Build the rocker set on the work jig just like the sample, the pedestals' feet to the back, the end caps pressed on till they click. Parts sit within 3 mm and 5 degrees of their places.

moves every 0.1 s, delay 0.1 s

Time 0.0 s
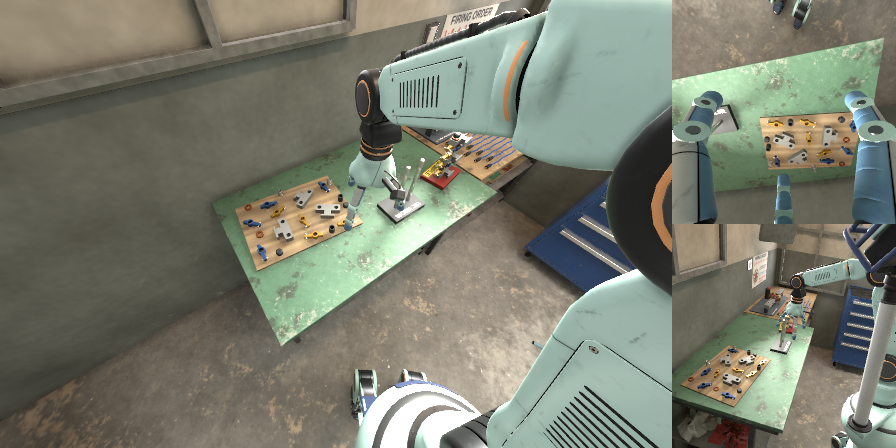C554 R519605346500600501400500510142t500418647i571541647m429541647e546514267 E505554

hold
B502500503
B506502512
B513504525
B519505537
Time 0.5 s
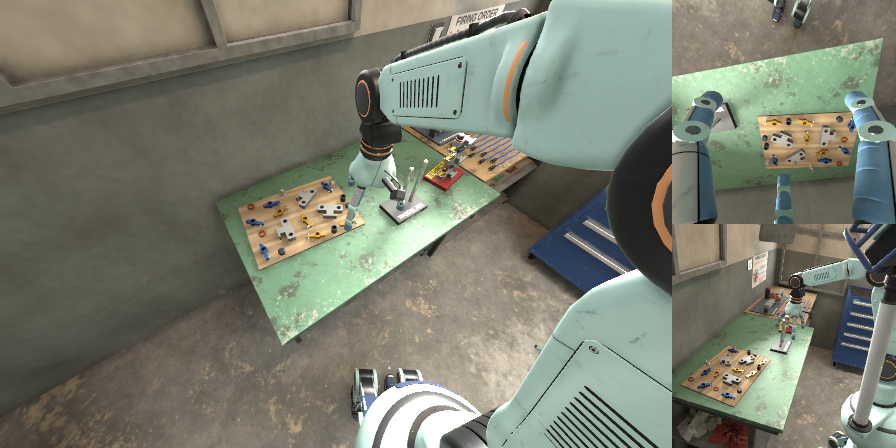C554 R519604346500600501400500510142t500418647i571541647m429541647e546514267 E505554

B525507548
B530509557
B534510566
B536511571
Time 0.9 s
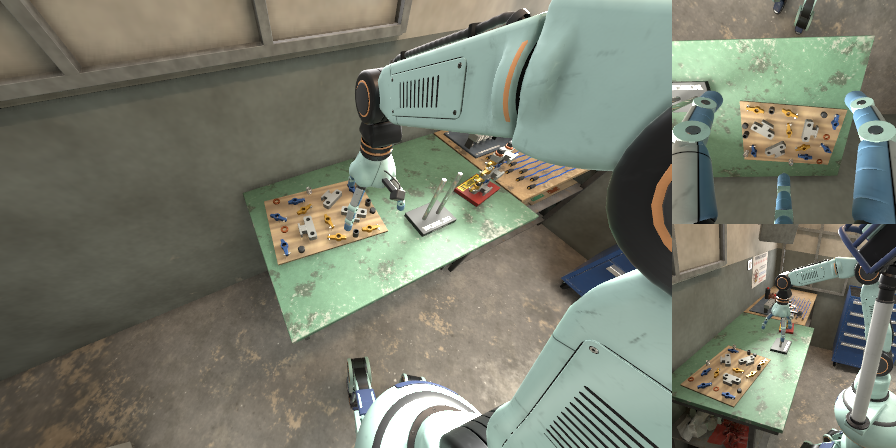C554 R519604346500600501400500510142t500418647i571541647m429541647e547514266 E505554

B537512574
B538513575
B538512574
B536512572
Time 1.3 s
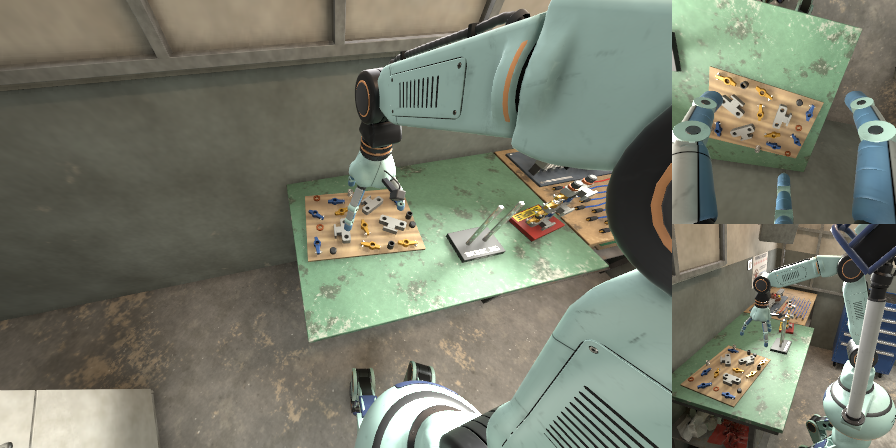C554 R519605346500600501400500510142t500418647i571541647m429541647e547514265 E505554

B533511566
B531509560
B526507551
B521506542
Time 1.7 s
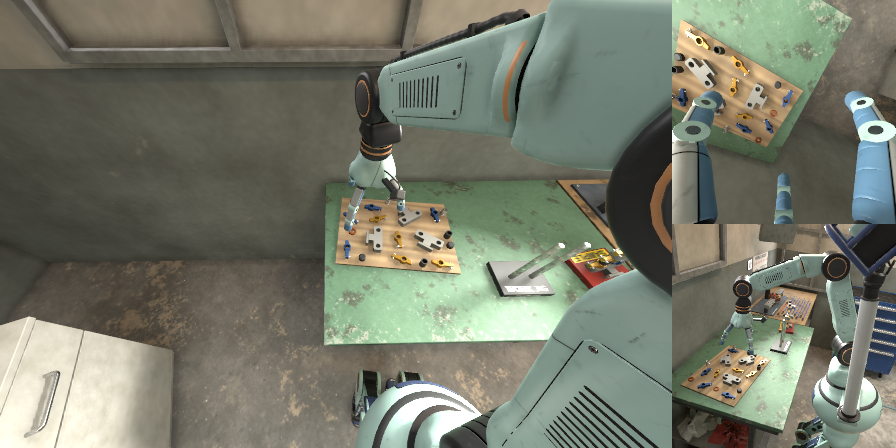C554 R519605346500600501400500510142t500418647i571541647m429541647e547514266 E506554

B515505530
B509503518
hold
hold
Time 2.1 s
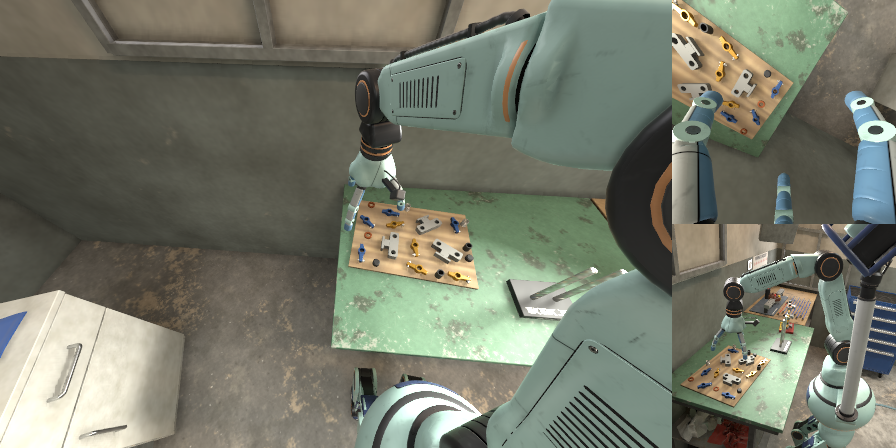C554 R519605346500600501400500510142t500418647i571541647m429541647e546514267 E506554

B500500500
R500499500
Re501506498
Re501513496
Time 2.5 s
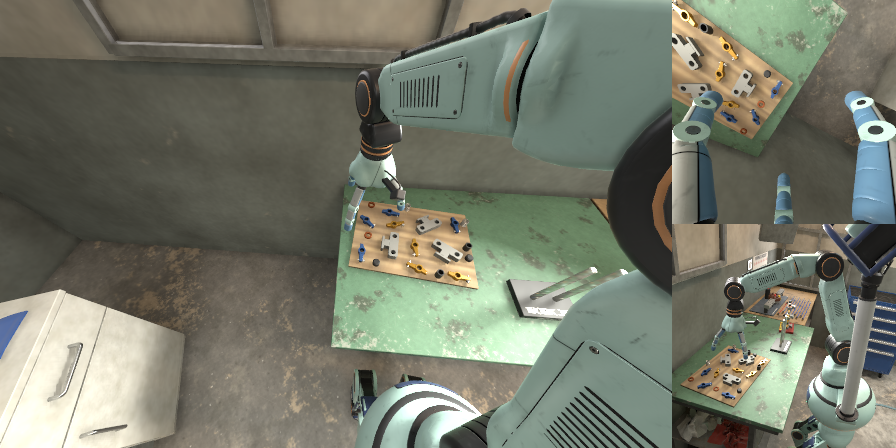C554 R519604346500600501400500510142t500418647i571541647m429541647e546514267 E505554

R500499499e502517495
Re502517495
Re501516496
R500501501e501513498
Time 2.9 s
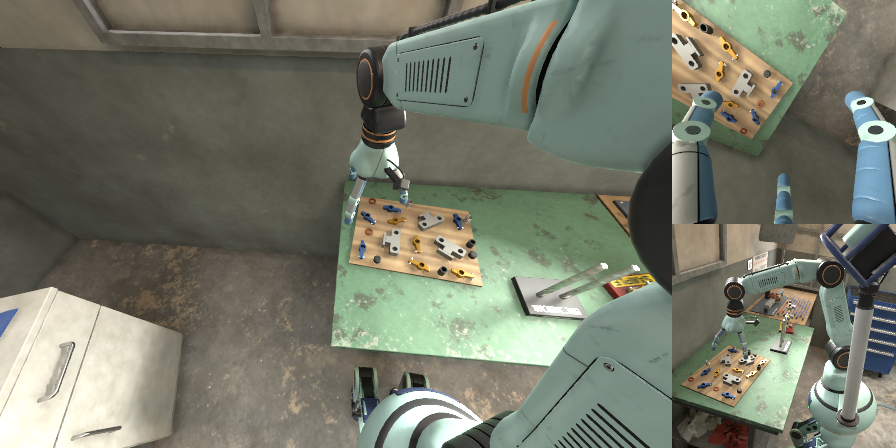C554 R519597345500600501400500510142t500418647i571541647m429541647e547513265 E505554

R500501500e500508499
hold
hold
hold
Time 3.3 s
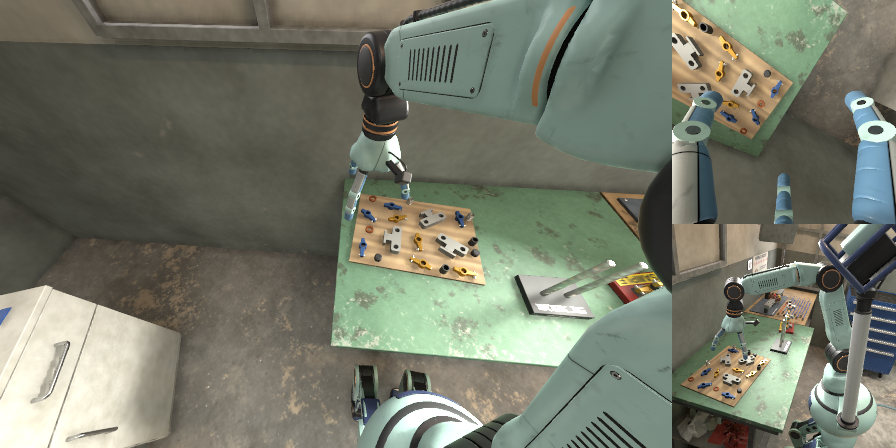C554 R519594345500600501400500510142t500418647i571541647m429541647e547514264 E505554

E490498
E466494
E432489
E402483
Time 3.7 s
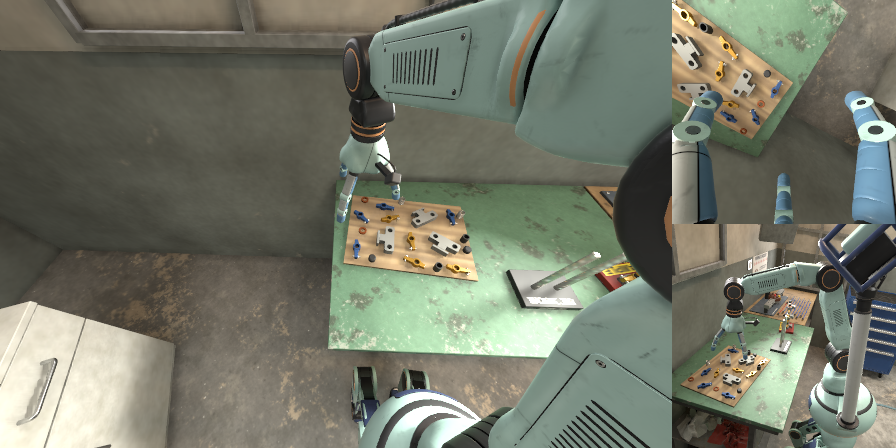C553 R510594346500600501400500502142t500418647i571541647m429541647e545514268 E501553

E383480
E381480
E398483
E430488
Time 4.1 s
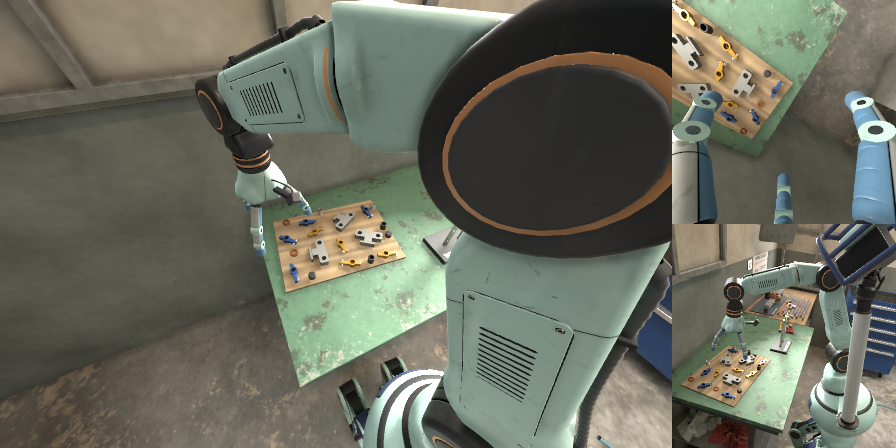C548 R458596337500600501411500455142t500418647i571541647m429541647e525515284 E473549

hold
hold
hold
hold
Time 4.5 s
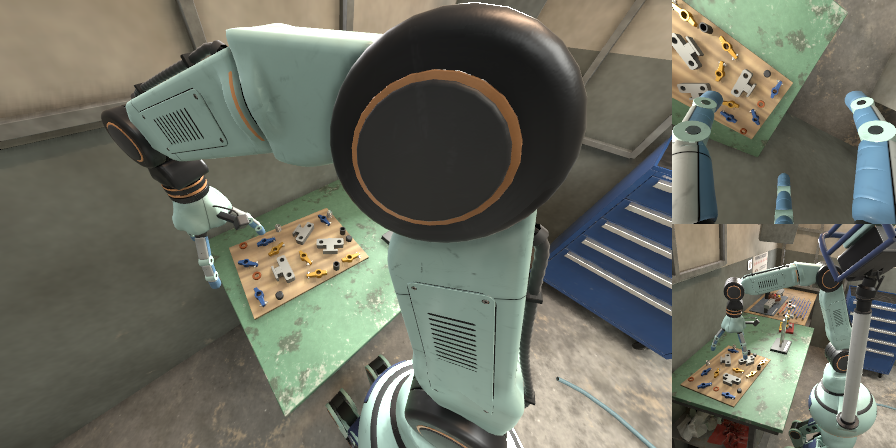C547 R440596328499600501420500440142t500418647i571541647m429541647e516515287 E463547

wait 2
R501501501500501500500
R507508507500508500500
R514517514499516501500
R522526521499525502500
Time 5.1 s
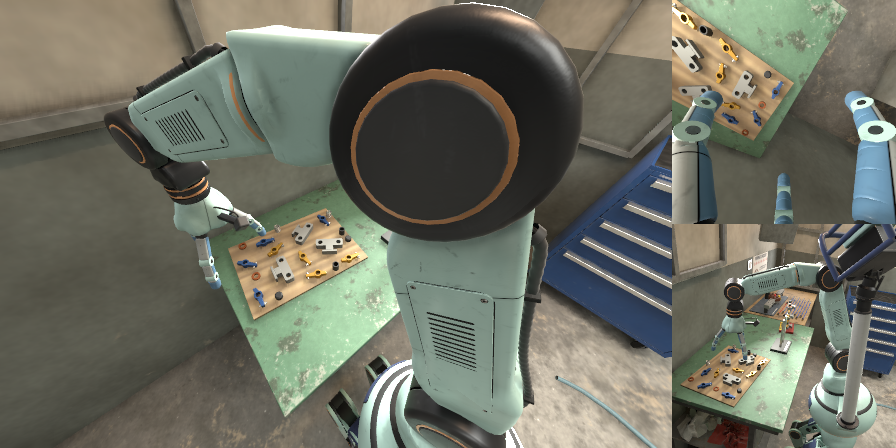C546 R442599330499600500416500446142t500418647i571541647m429541647e516515288 E463547

R528534527499532503500
R531537530500536503500
R531537530500537503500
R532538530501537504500
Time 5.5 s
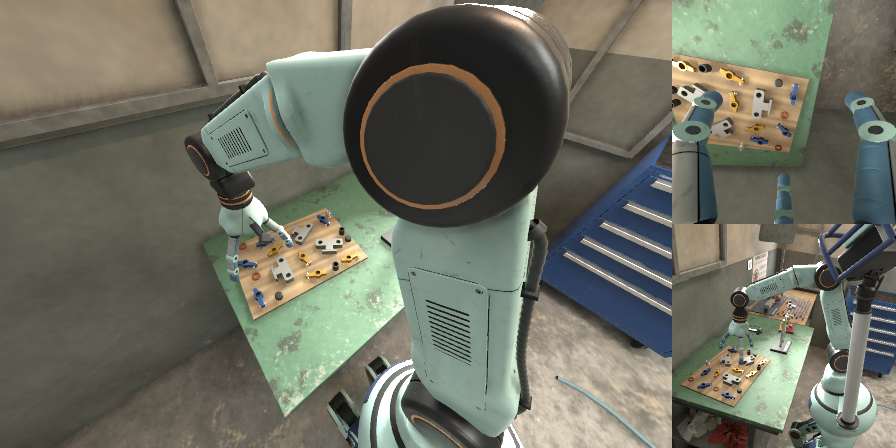C547 R452611340495600500401495486142t500418647i571541647m429541647e518515290 E463547

R532539531501537503500
R532538530502536503500
R531538530503536503500
R531538530503537502500
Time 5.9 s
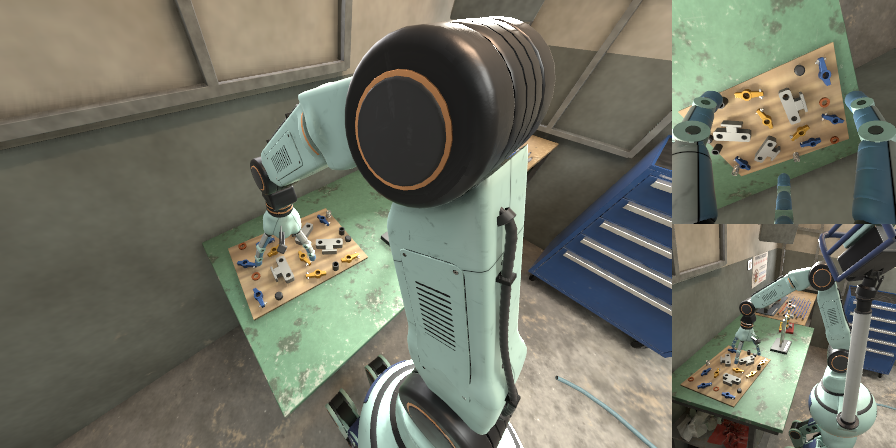C547 R466629353491599504409490541142t500418647i571541647m429541647e519517296 E463547

R531539530503537502500
R531539530503536502500
R531538530504536501500
R529536529504535501500
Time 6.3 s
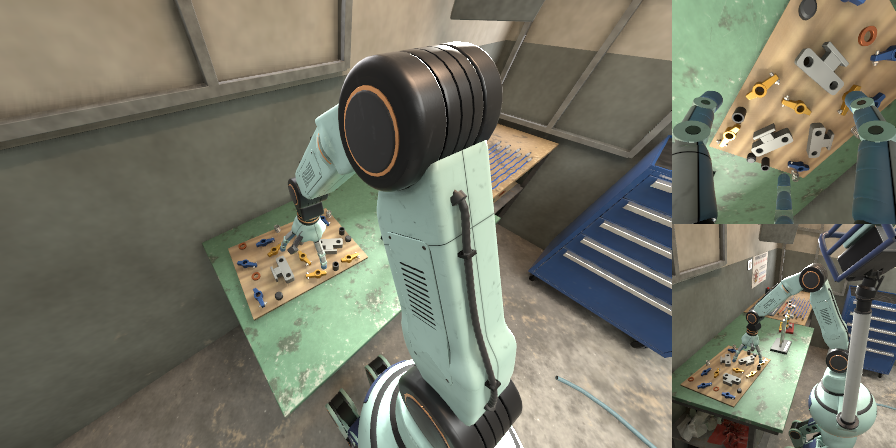C547 R480646367492599512446485583142t500418647i571541647m429541647e517522306 E463547

R527535528504533501500
R521527522503526500500
R514518514503518499500
R507509507502509499500
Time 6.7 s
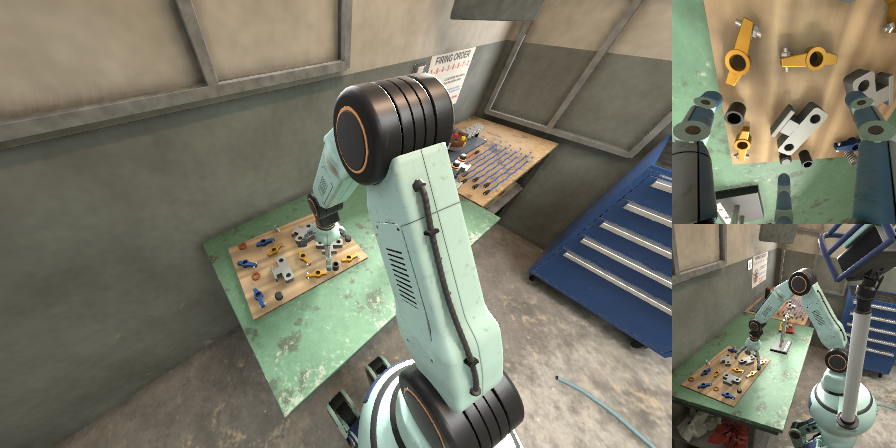C547 R492660379498598519490481598142t500418647i571541647m429541647e515530318 E463547

hold
hold
hold
Rt500500499i498499499m502499499
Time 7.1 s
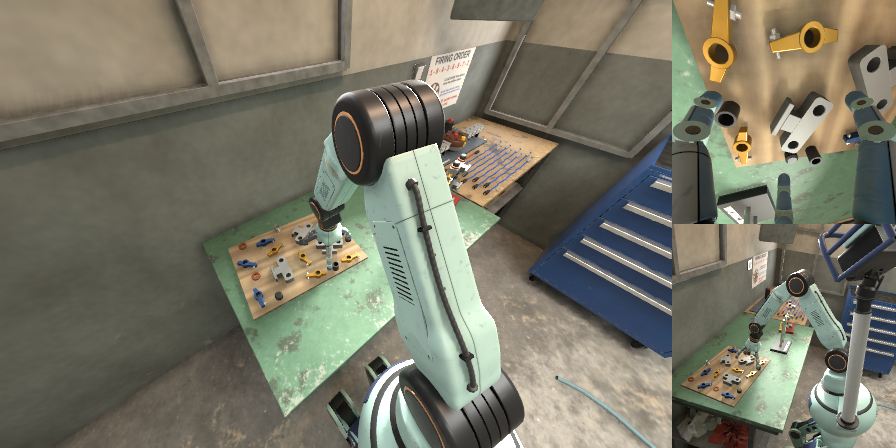C547 R494662381500598521498479598142t500418647i571541647m429541647e515531320 E463547

Rt500517505
Rt500524507i498499500m502499500
Rt500524506i497499500m503499500
Rt500527503
Rt500531498i498499500
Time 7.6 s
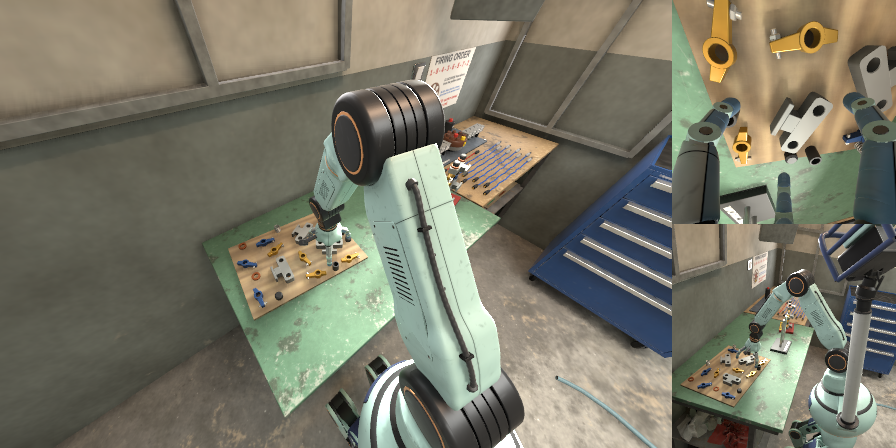C547 R494662381500598521498479598130t500439653i568539646m432539646e515531320 E463547

Rt500530496
Rt500530492
Rt500528488
Rt500527486
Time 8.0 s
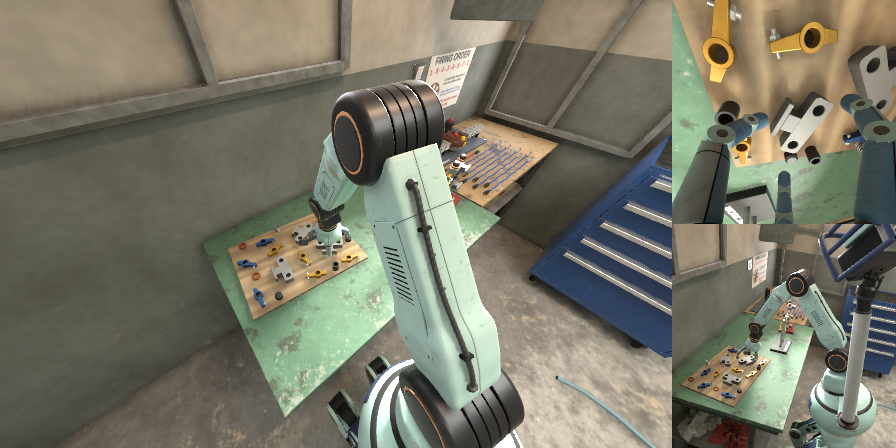C547 R494662381500598521498479598103t500475650i566539646m434539646e515531320 E463547

Rt500524483
Rt500522480
R500502500t500519480
R500511500500499501500t500515484
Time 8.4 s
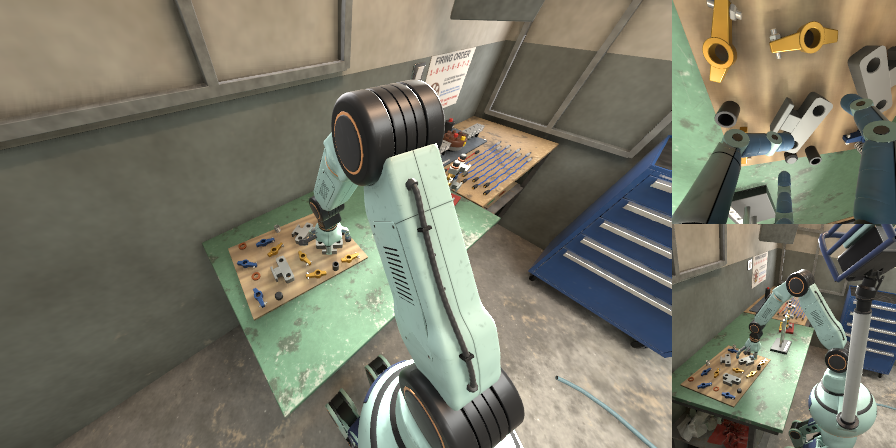C547 R494662381500598521498479598091t500507630i566539646m434539646e515531320 E463547

R500520500500498501500t500512488
R500522501t500511490
R500519500500499500500
R500511500t500503493
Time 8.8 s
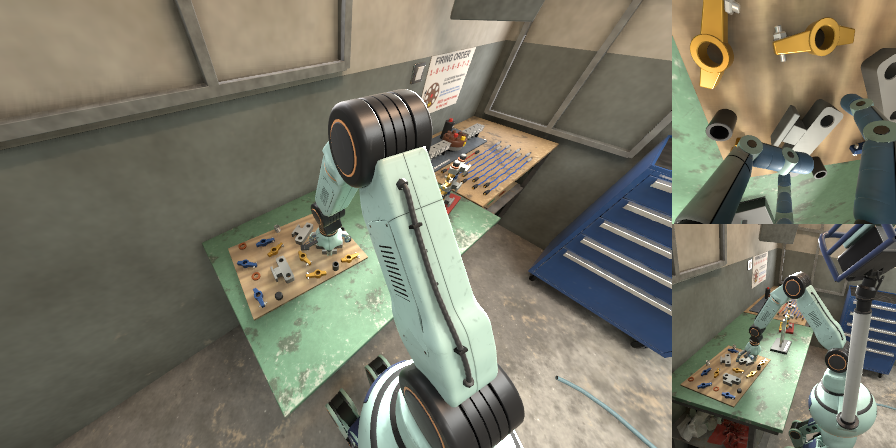C547 R494670381499598521496479598103t500525612i566539646m434539646e513535324 E463547

hold
Rt500499498
Rt500499498
Rt500499497i495497500m505496500
Ri493495501m507495501
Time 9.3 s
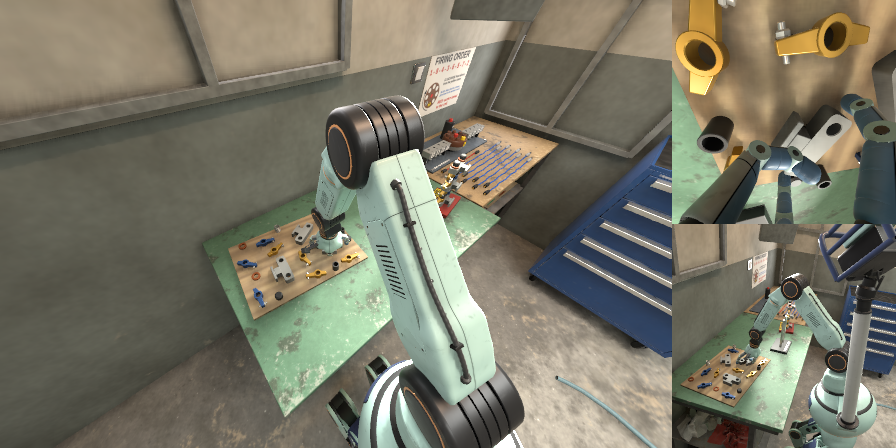C547 R494672381499598521496479598104t500528605i566538646m434539646e512537325 E463547

Rt500500496i493495501m507495501
Rt500500496i493495500m508496500
Ri493496500m507496500
Rt500500499i493497500m507496500
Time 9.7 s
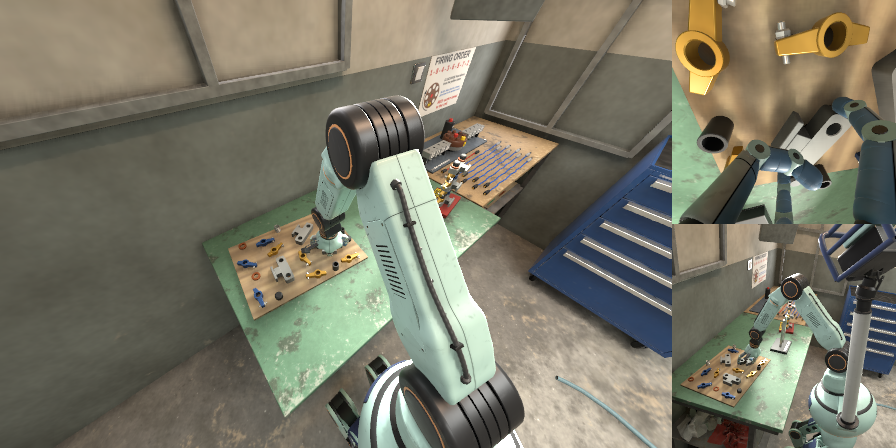C547 R494672381499598521496479598092t500528600i559533647m442533647e512537325 E463547

Ri490497500m510496500
Rt500500501i487497500m512496500
Ri484497501m515497501
Ri480497501m519498501
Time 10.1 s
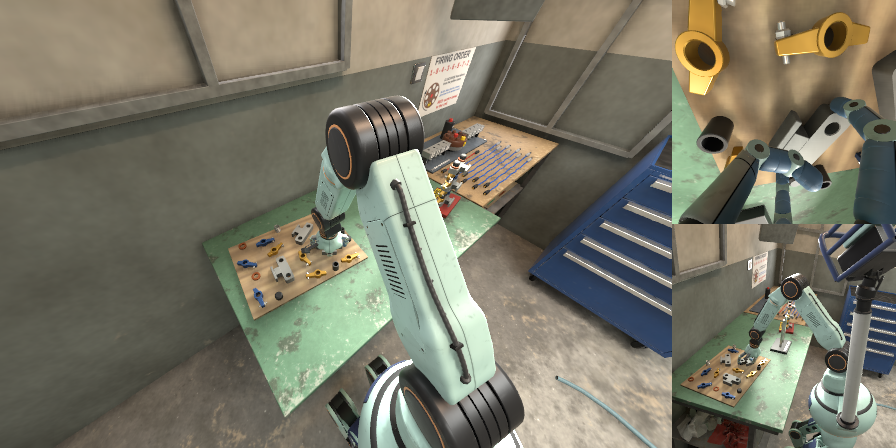C547 R494672381499598521496479598089t500527600i558531646m442530646e512537325 E463547

Rt500499498i479499501m521499501
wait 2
R500486500
R502472501501502500500
R512462504500513500500
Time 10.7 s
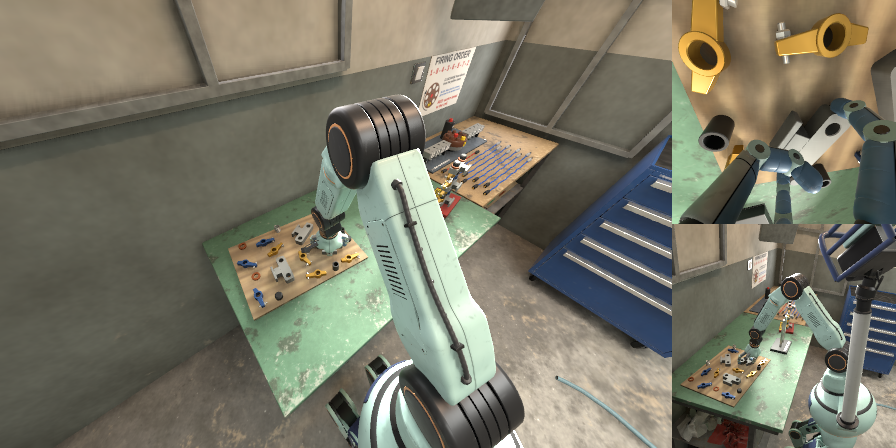C547 R494670381499598521495479598089t500527598i557532646m443532646e513536324 E463547

R524457509500525500500
R534456514500535500500
R540457517500541500500
R542458518500543499500
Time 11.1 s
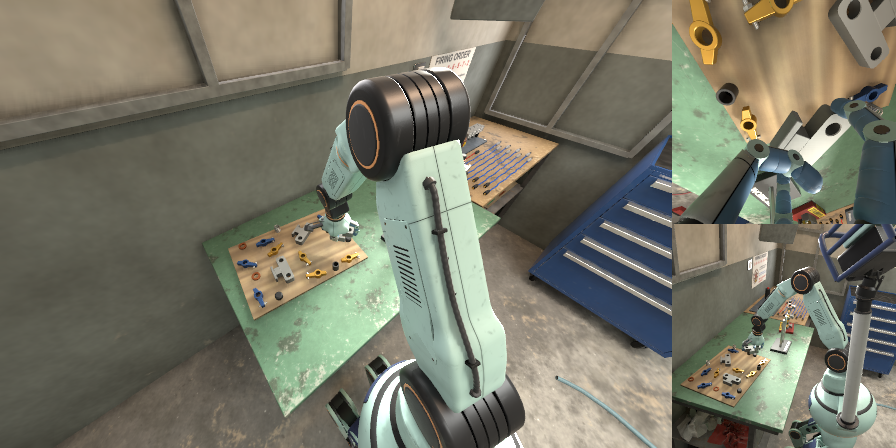C547 R503652385505598520528479594089t500527598i557532646m443532646e520527316 E463547

R542459518500544499500
R542458518500544499500
R543458518499544499500
R543459519499544499500
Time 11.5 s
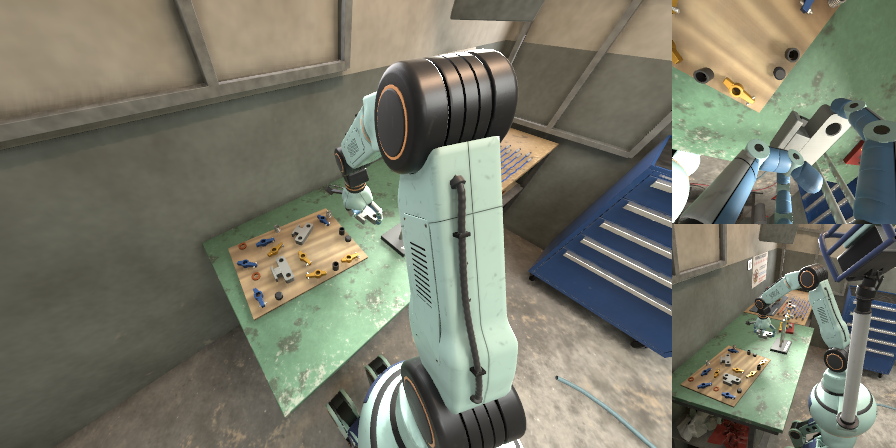C547 R522634392516598513580480557089t500526598i557533646m443532646e526524314 E463547

R543460520500545499500
R546463520500547499500
R548468520500548499500
R548477521499548499500
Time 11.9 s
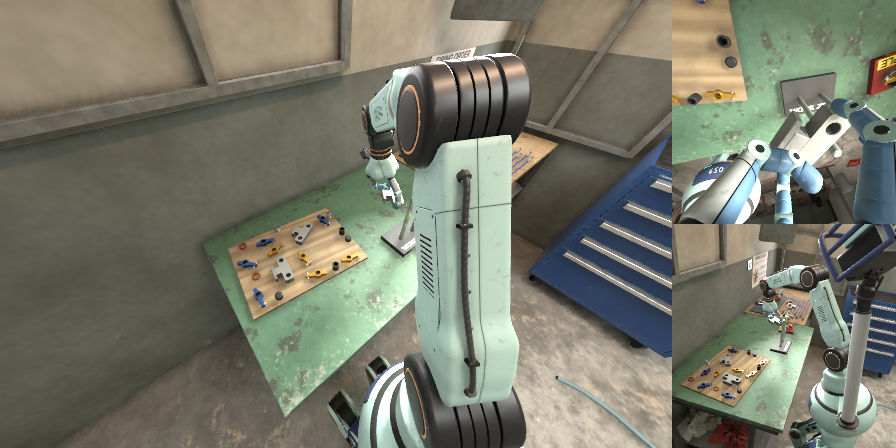C547 R542616400519598499598481492089t500527598i557533646m443532646e533526319 E463547

R547485521499547499500
R542495518500541499500
R532502513500531499500
R517502506500517499500
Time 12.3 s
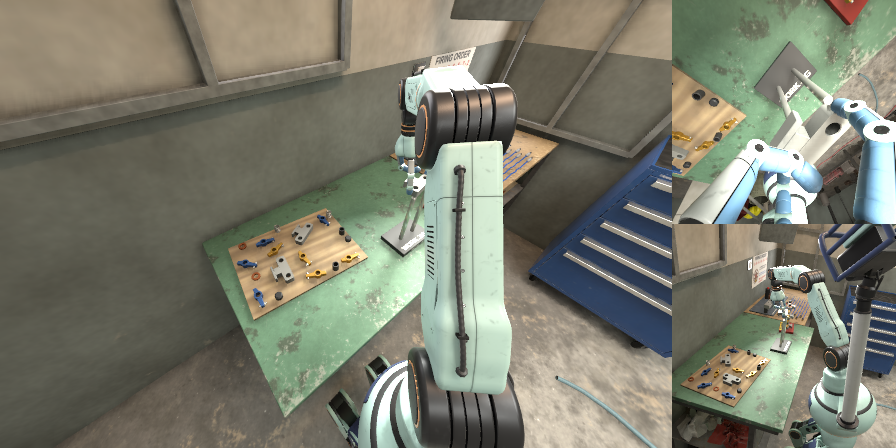C547 R562610408514598486570480432089t500527598i557533646m443532646e543536331 E463547

R504501502500505499500
hold
hold
R499508502501497501500
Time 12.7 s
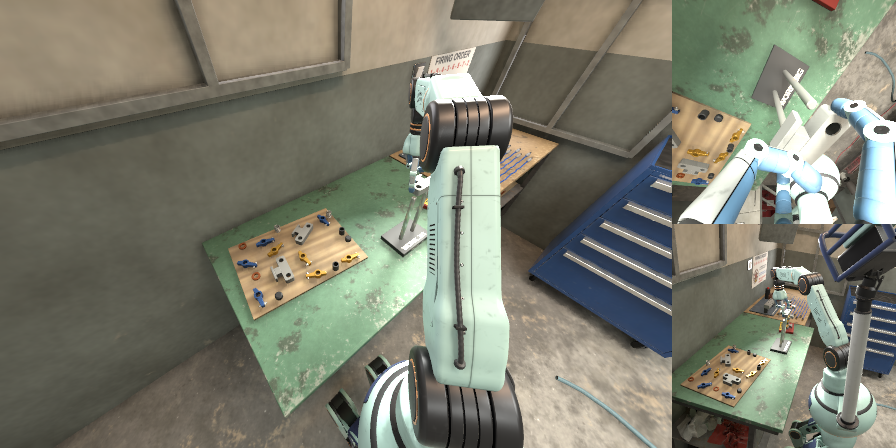C547 R566610410512598484558480421089t500527598i557533646m443532646e546539335 E463547

R497516504502496502500
R498516503501497501500
R499512501
R500507500
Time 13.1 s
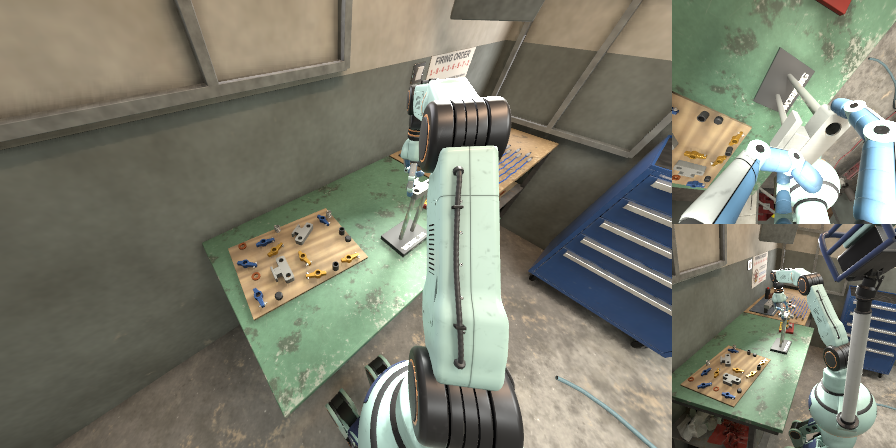C547 R565616411511598485562482424089t500527598i557533646m443532646e546540335 E463547

hold
hold
hold
R500513500
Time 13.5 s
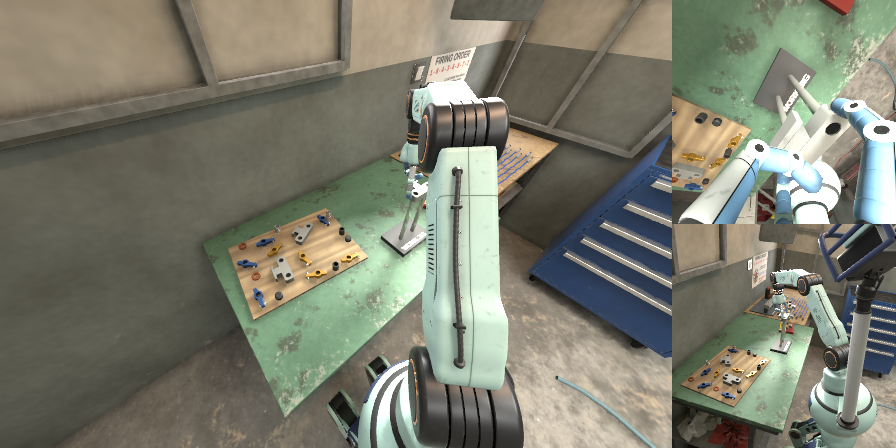C547 R565618411511598486562482424089t500527598i557533646m443532646e546540335 E463547

R500528500
R500539500
R500545500
R500547500
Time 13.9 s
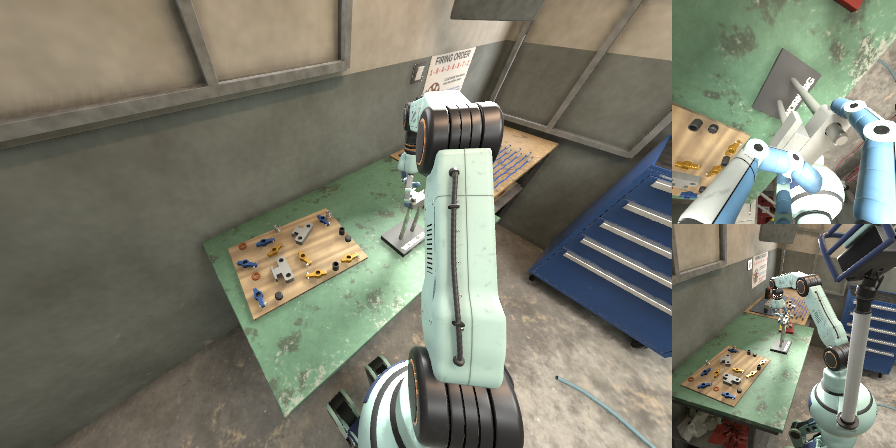C547 R565629411511598485562482424089t500527598i557533646m443532646e546543338 E463547

R500549500
R500549500
R501547500
R501544499
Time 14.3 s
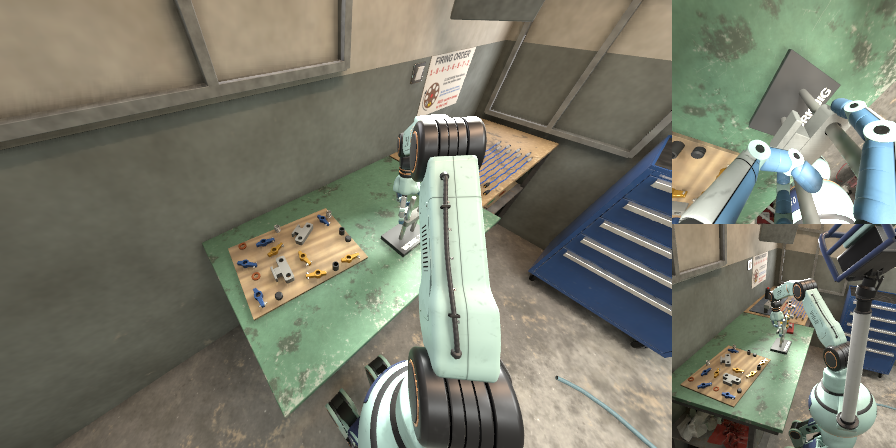C547 R565650411511598485562482424089t500526598i557533646m443532646e546550343 E463547

R500540500
R500530500t500500499i491495500
R500518500i488494501
R500507499i486493501
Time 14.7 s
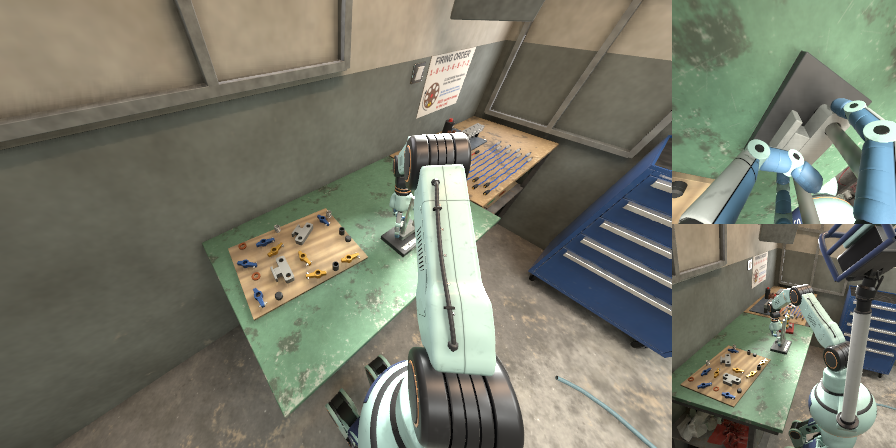C547 R565668411511598485562482424089t500527598i557532646m443532646e547559348 E463547

Rt500500501i482494501m518498501
R501499501i481497501m515498500
Rt500501502i479499501m513498501
Rt500501502i505503500m494504500
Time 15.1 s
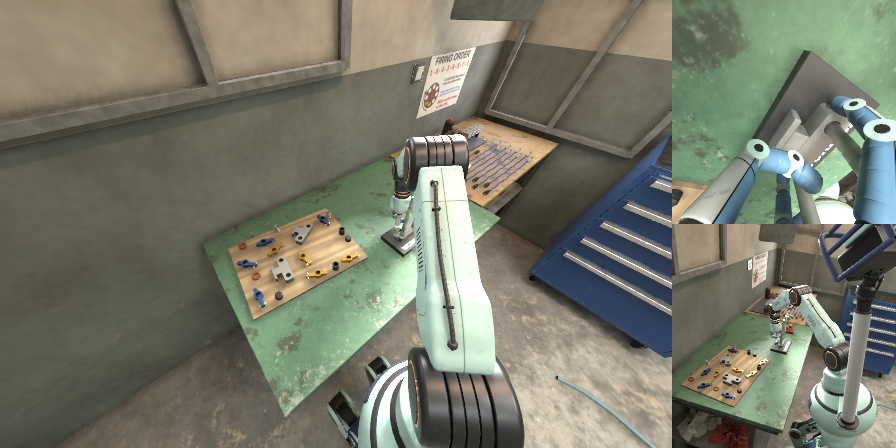C547 R565670411511598486562482424089t500527598i558530646m443531647e547559349 E463547

Rt500501502i506502500
Ri508501500m495504500
R500501500t500499498i507502500m495504500
R500501500t500499497i504503500m498502500
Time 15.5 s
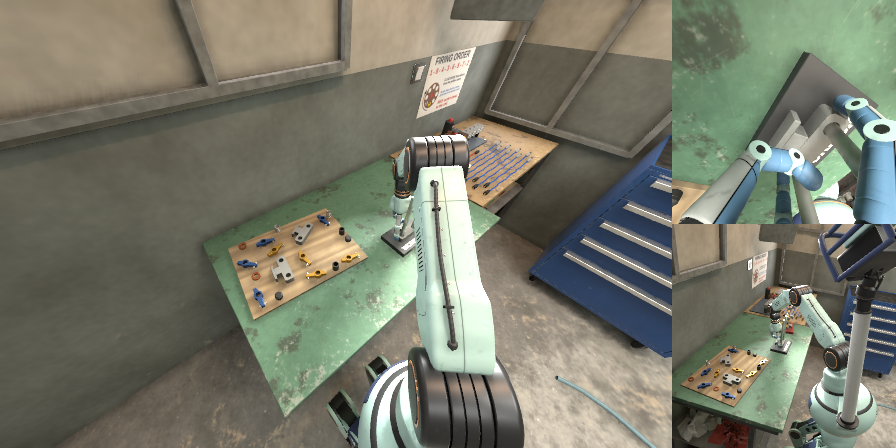C547 R566669411511598486562482424097t500528600i562533647m438535647e547559349 E463547

Ri501504500m500501500
Ri499503500
hold
Ri499501500m501500500
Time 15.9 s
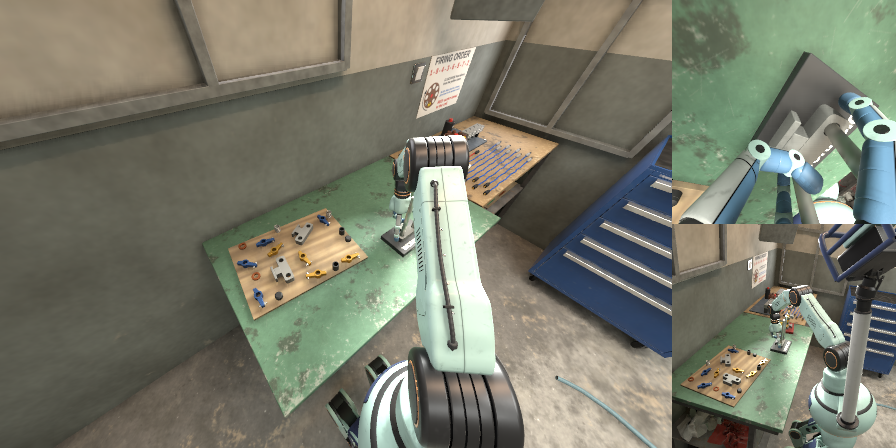C547 R566670411511598486562482424101t500527597i565537647m436536647e547560349 E463547

Rt500500501
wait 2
R495490505
R489480511500499500500t500501501
R476480516500493500500t500501502
R463486516500485500500t500500501
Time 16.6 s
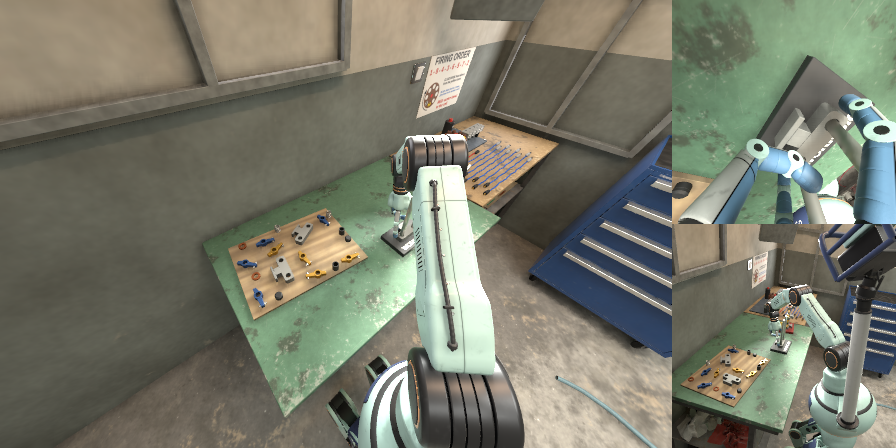C547 R563665414511598486563482424100t500527598i565537647m437536647e546559348 E463547

R450493511500474500500t500499498
R443498503499466500500t500499498
R441500499499463500500t500499498
R441501499500463500500t500499499
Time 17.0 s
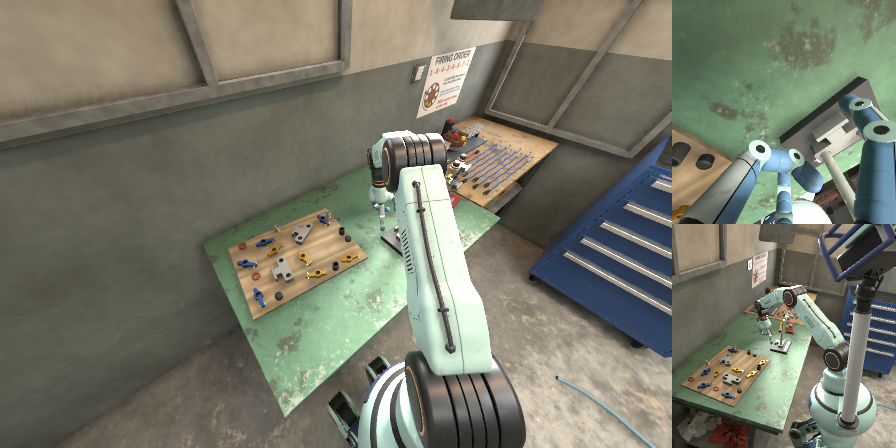C547 R543661418516598490586481452100t500527598i565537647m437536647e534559348 E463547

R440501499500462500500
R441501498499462499500
R440501499499462500500
R442501499500463500500t500501501
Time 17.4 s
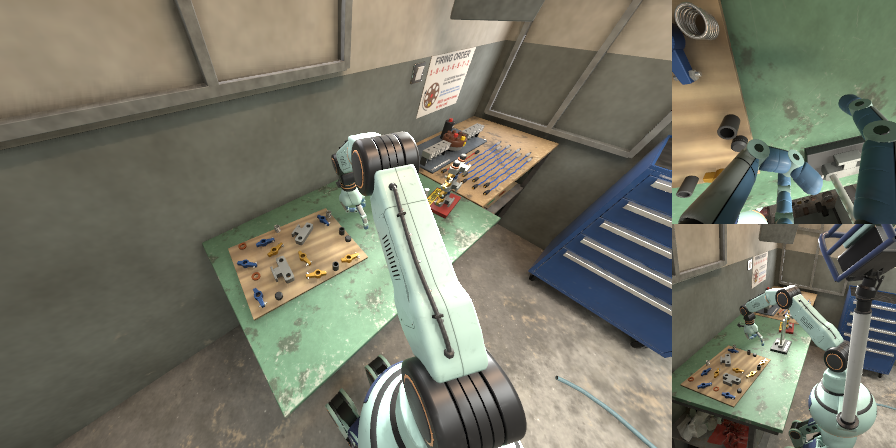C547 R516662418520598500598480508100t500526597i565537647m437536647e520557344 E463547

R444501499500464500500
R447501499500466500500t500501501
R457501499500473500500t500501501
R472501500500482500500t500501502
